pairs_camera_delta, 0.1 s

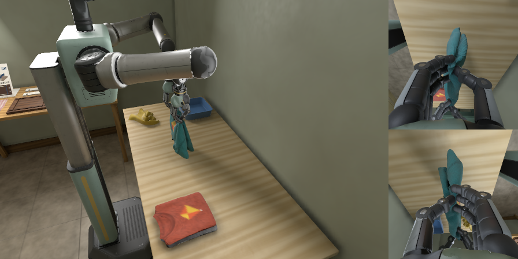R -70 -59 1148, -2 78 63, -94 19 -28, 0, tips 0 -5 142, 23 5 144, 0 12 147, -23 4 144. L -121 -136 1263, 3 86 52, 94 -20 28, 3, tips 0 7 142, 23 -6 144, 0 -14 147, -23 -7 145. Base. Camera 897, 0 -82 -57

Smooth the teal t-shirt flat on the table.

R: position x=+0 y=+0 z=+0 thumb thumb_x=+0 thumb_y=+5 thumb_z=-3 index index_x=+0 index_y=+1 index_z=+0 middle middle_x=+0 middle_y=-8 middle_z=-3 ring ring_x=+0 ring_y=+1 ring_z=+0 | L: position x=+0 y=+0 z=+0 grip=-3 thumb thumb_x=+0 thumb_y=-6 thumb_z=-3 index index_x=+0 index_y=+0 index_z=+0 middle middle_x=+0 middle_y=+8 middle_z=-2 ring ring_x=+0 ring_y=+1 ring_z=-1 | base forward=+0 left=+0 turn_left=+0.0
